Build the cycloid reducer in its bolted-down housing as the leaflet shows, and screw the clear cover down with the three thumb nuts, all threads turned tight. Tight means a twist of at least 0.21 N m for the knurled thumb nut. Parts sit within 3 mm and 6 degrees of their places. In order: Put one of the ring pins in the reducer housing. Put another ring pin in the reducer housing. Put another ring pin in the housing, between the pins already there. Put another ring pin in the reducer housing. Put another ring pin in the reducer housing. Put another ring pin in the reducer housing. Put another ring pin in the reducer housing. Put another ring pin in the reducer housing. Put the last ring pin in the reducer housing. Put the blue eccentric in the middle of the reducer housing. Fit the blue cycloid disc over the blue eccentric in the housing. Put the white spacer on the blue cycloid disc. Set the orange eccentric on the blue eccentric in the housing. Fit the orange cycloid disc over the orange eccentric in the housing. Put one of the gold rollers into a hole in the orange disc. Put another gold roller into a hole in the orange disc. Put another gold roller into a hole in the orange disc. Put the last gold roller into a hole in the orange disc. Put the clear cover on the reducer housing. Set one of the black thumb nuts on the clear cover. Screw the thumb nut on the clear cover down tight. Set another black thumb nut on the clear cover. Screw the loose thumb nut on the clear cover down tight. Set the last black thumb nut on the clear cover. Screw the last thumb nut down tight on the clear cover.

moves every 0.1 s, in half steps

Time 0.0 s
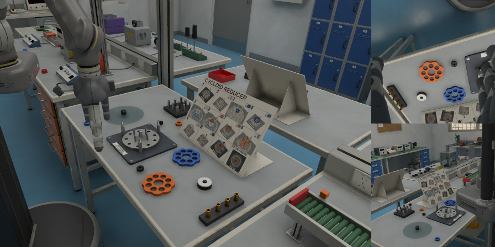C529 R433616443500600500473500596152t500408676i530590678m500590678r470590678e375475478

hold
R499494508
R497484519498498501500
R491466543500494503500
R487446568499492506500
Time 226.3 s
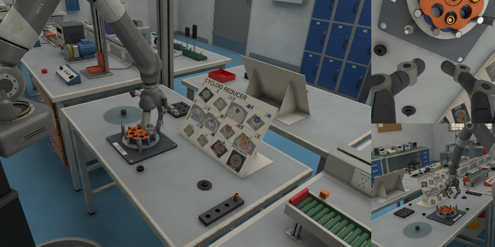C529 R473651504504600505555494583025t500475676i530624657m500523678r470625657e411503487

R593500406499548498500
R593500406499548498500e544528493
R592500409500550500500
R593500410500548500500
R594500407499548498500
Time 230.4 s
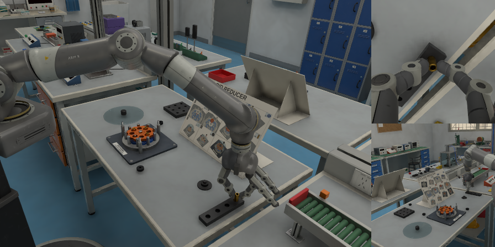C529 R546671433505600498594495467010t500482676i530621660m500515678r470622660e458559463

Rt500512495i500492506m500482492r500492506
Ri500492506m500483493r500492506
Ri500492505r500492506
Ri500492505r500492505
Ri500492505r500492505
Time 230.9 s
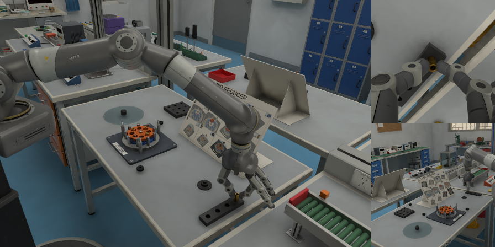C529 R546671433505600498594495467009t500482676i530608669m500515678r470610669e458559463

Ri500492505r500493504
R500490500i500492505r500493504
R500476500i500492504r500494503
R500452500
R498434501r500496502
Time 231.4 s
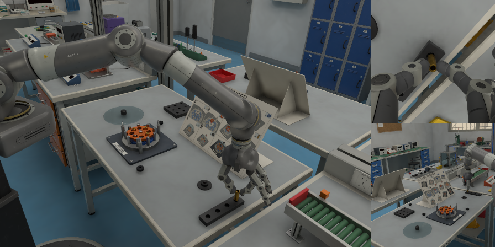C529 R546665433505600498594495467009t500482676i530597675m500515678r470600674e458556464

R496420505i500498501r500496502
R489420508
R474434523500502500500
R454454539
R432474563
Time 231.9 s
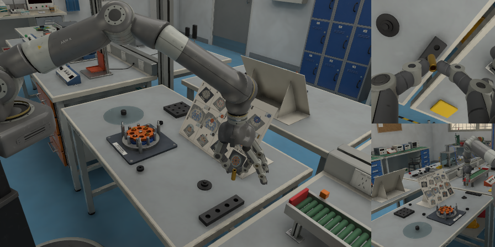C529 R541647437506600498594494466009t500482676i530595676m500515678r470596676e451540470

R415490577500502503500e444436571
R404498587e437440574
R399500590500502503500e431442568
R397500590e427446563
R398500588500504500500
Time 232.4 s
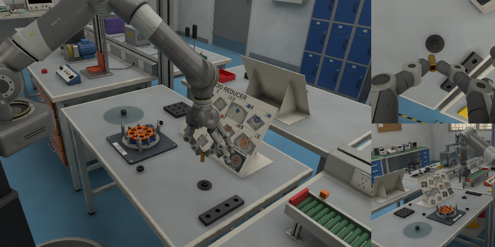C529 R515646460506600498593494464009t500482676i530595676m500515678r470596676e432522488

R399502590
R399500590500502503500
R399500590
R399500590500502503500
R398500591500502503500
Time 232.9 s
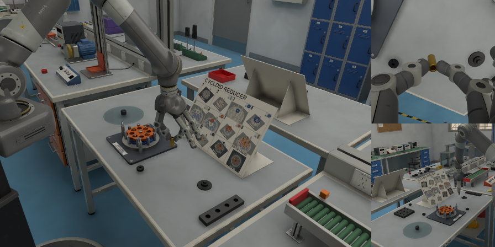C529 R487646485506600498592493462009t500482676i530595676m500515678r470596676e410511499

R399500590500502503500e416480537
R401500589501502502500e415484532
R401500589501502502500
R405500584500502503500
R413502578500502503500
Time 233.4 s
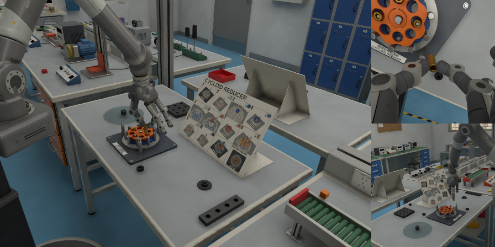C529 R459645509506600498591494460009t500482676i530595676m500515678r470596676e387506507

R432504560
R452510543500502500500
R474526523
R490540510501500502500
R498538501
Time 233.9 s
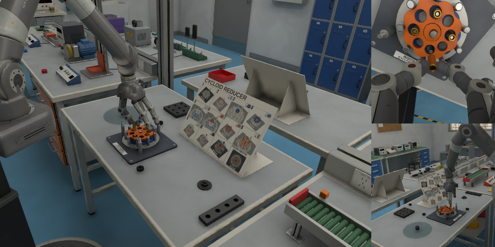C529 R447651519505600497591494459009t500482676i530595676m500515678r470596676e379508512

R500526500
R500512500
hold
hold
hold
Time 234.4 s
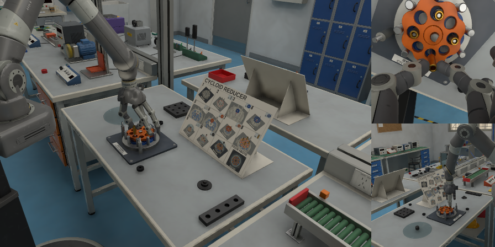C529 R448655519505600498591495459009t500482676i530595676m500515678r470596676e382509513

R499500498
R500504500496500498500
R501506502494500495500
R500508503
R498510501
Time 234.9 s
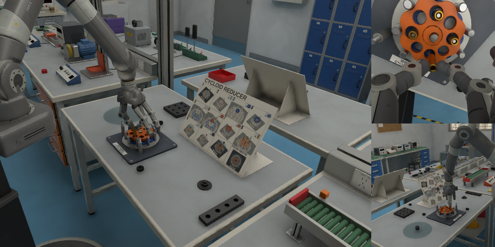C529 R448656519507600495591491459009t500482676i530595676m500515678r470596676e380511515

R502510499
R500510500
R500508500
R500508500
R500510500
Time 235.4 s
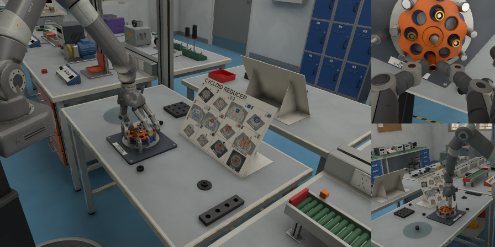C529 R448659519507600495591491459009t500483675i530595676m500515678r470596676e381512516

R500510500
R500510500
R500508500
R500508500
R500510500
